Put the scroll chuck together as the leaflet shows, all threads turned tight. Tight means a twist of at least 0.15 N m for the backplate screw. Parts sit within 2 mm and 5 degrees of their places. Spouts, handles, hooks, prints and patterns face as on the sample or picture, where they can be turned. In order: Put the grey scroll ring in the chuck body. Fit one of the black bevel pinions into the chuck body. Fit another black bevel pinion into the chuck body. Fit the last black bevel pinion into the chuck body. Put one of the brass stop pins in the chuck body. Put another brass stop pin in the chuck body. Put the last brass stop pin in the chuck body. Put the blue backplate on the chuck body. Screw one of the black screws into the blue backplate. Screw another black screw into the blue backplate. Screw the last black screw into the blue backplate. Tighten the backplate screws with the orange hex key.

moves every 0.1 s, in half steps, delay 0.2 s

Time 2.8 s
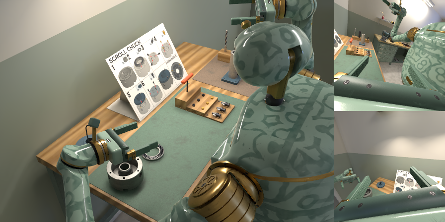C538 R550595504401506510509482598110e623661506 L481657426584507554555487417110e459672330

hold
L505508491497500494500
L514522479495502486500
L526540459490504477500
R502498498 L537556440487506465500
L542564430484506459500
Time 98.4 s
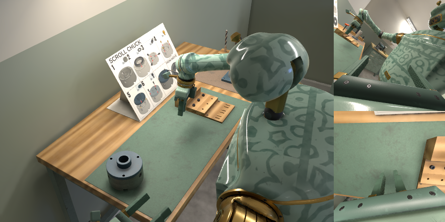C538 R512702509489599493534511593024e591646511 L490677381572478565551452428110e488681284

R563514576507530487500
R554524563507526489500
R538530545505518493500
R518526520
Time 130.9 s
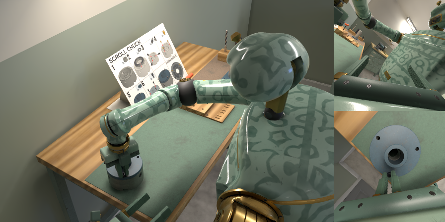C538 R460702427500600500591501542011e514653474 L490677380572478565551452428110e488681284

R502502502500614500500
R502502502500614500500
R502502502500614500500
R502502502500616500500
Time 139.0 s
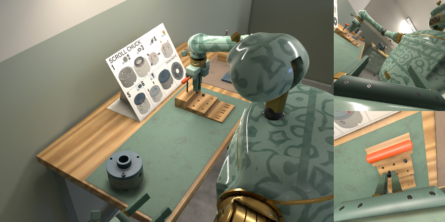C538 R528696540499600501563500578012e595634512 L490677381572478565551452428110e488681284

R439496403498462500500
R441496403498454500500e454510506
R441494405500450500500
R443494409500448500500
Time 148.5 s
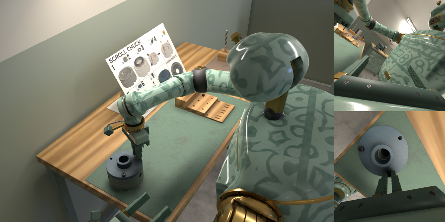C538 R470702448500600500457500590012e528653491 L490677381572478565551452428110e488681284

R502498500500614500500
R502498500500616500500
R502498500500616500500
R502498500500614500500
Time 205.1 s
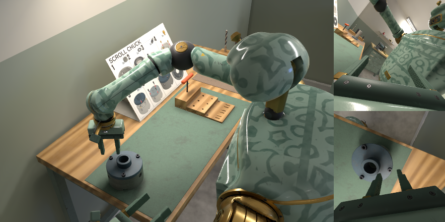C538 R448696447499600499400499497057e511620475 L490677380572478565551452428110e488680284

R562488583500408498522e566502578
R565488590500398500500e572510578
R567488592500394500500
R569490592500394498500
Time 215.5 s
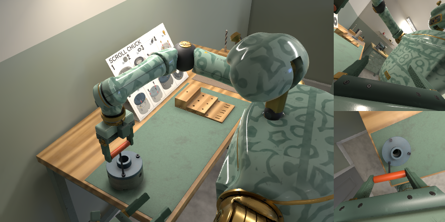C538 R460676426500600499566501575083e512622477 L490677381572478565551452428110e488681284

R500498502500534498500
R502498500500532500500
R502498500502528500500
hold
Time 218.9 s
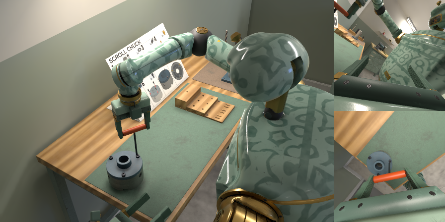C538 R470673446499600499589501545083e526617493 L490677381572478565551452428110e488681284

R502504500
R500504498
R500506500
R502508500500502500500
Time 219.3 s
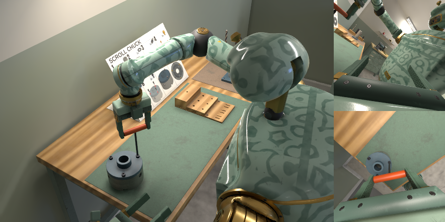C538 R470674447499600499588501547083e527618494 L490677381572478565551452428110e488681284

R502506500500512500500
R502502500500522500500
R500498500500528500500
R502498498500530500500
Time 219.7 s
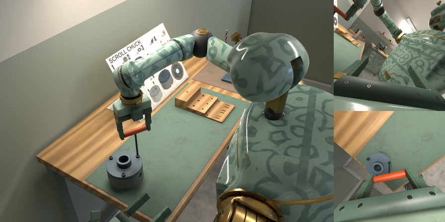C538 R470676447499600499590501544083e526619494 L490677381572478565551452428110e488681284

R502498498500532500500
R502498500500532500500
R500498500498530500500
R500498500498526500500
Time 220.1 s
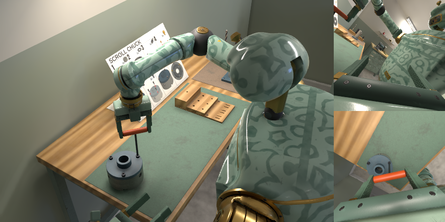C538 R470676447499600499597501524083e526617493 L490677381572478565551452428110e488681284

R500498500500518500500
hold
hold
hold
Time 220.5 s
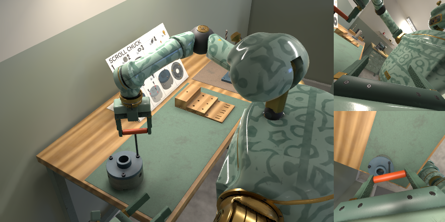C538 R470676447499600499600501508083e527616493 L490677381572478565551452428110e488681284

R502498500500494500500
R502496500500486500500
R502488500500488500500
R498478498500494500500
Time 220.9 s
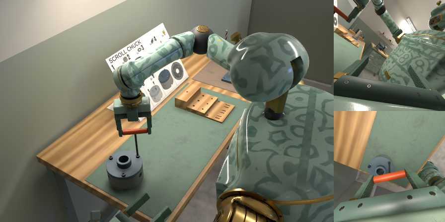C538 R470676447500600499599501511083e527616493 L490677381572478565551452428110e488681284

R486466497500496500500
R470462497500494500500
R439474496500492500500
R417492494502490500500
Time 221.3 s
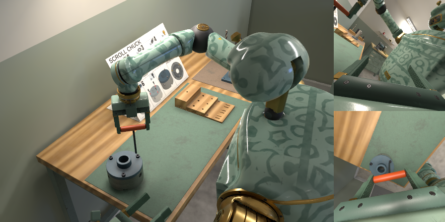C538 R468671447500600499599500516083e526614492 L490677381572478565551452428110e488681284

R419508493502490502500
R435516494502490502500
R466518497
R488516499500498502500
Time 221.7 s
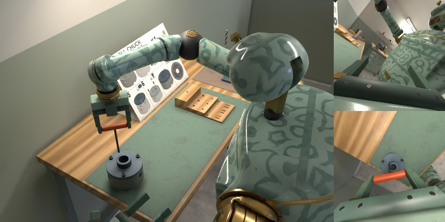C538 R453670446501600499597500523083e517615483 L490677380572478565550452428110e488681284

R500510500
hold
hold
hold
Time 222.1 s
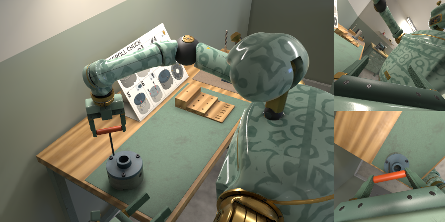C538 R450672446500600499597500525083e514618480 L490677381572478565551452428110e488681284

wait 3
R496500500
R490502501500498500500
R486502501
R488502501
R492502501
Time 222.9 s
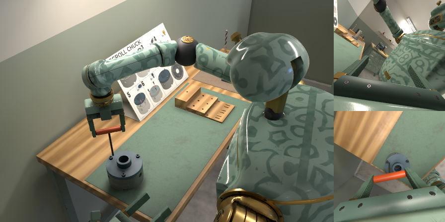C538 R449673446500600499597500525083e513619479 L490677381572478565551452428110e488681284

R498504500
R500504500
R502504500
R502506500
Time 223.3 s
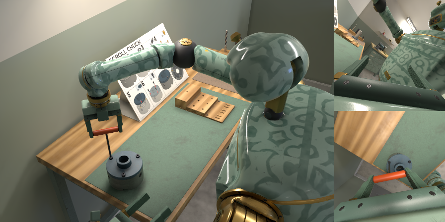C538 R447674446500600499597500526083e512619477 L490677381572478565551452428110e488681284

R500508500
R500506500498510500500e500496500
R502502500500522500500
R502498500500528500500
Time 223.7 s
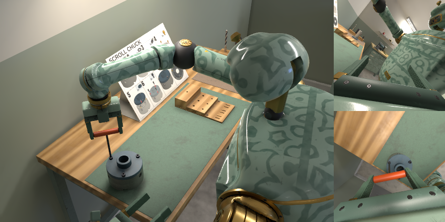C538 R447675446500600499597500526083e512620478 L490677381572478565551452428110e488681284

R502498500500530500500
R502498500500532500500
R502498500500532500500
R500498500500530500500
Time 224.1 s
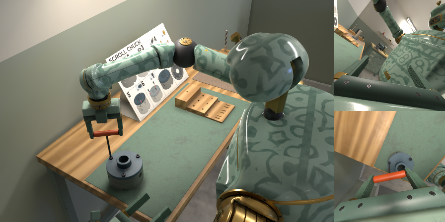C538 R447676446500600499600500508083e513619478 L490677381572478565551452428110e488681284

R500498500500526500500
R500498500500518500500
hold
hold
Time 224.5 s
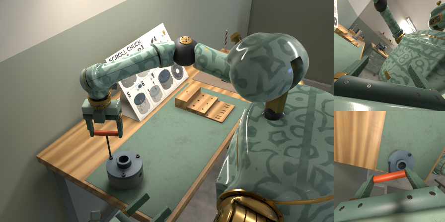C538 R447676446500600499599500488083e513617477 L490677381572478565551452428110e488681284

R502496500500494500500
R502494500500486500500
R502482500500488500500
R502470502500494500500
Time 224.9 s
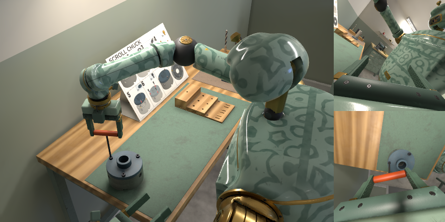C538 R447676446500600498599500487083e513617477 L490677381572478565551452428110e488681284

R514458517500492500500
R528458538500488500500
R544472562500482500500
R558492581500478500500
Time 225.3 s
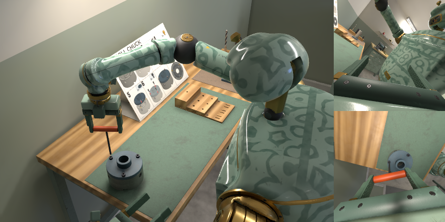C538 R448670447500600499600500494083e514615478 L490677380572478565551452428110e488681284

R563504589500474498500e567506570
R563506589500474498500
R563504589500474498500
R564504588502474500500
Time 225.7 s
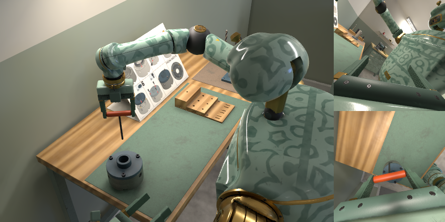C538 R458667463499600499600501509083e525614492 L490677381572478565551452428110e488681283

R565506590502474500500
R565506590500474498500
R563504589500474498500
R562504587500474500500
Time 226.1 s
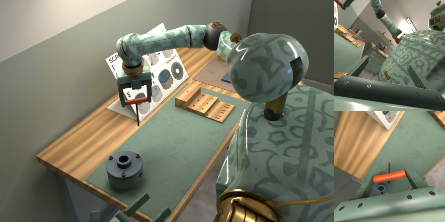C538 R471668482499600499596501528083e541618504 L490677381572478565551452428110e488681283

R563504589500476500500
R563504589500476498500
R563504589502474498500
R561504589502474500500
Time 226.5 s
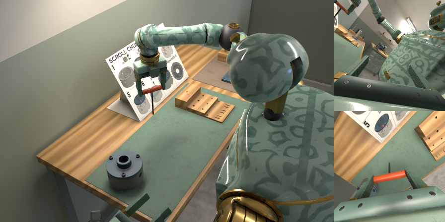C538 R484670501499600499589501546083e556622511 L490677381572478566551452428110e488681283

R561504589500474500500
R563506589500474500500e553506505
R563504589500476500500
R563504589500476500500
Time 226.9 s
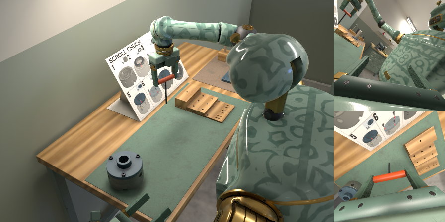C538 R497671520500600499579501562083e568626513 L490677381572478565551452428110e488681283

R563504589502474500500
R560506587502474500500
R551518574502478500500
R539532557502484500500
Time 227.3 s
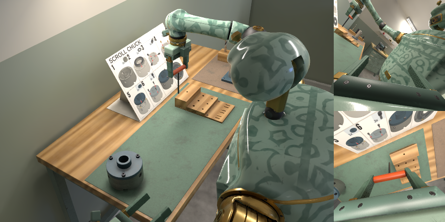C538 R510672539500600499566501575083e577627514 L490677381572478565551452428110e488680284

R521532530500490500500
R507522509500496500500
R500510500
hold
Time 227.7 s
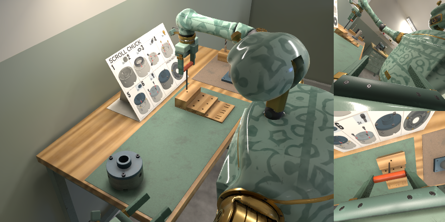C538 R518678551500600499556501583083e580629514 L490677381572478566551452428110e488680284

hold
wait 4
R502502504
R505504508
R505504508
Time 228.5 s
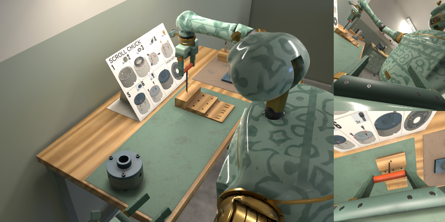C538 R518679551500600499556500583083e580630514 L490677381572478565551452428110e488680284

R505504508
R502504504
R502504502
R500504500
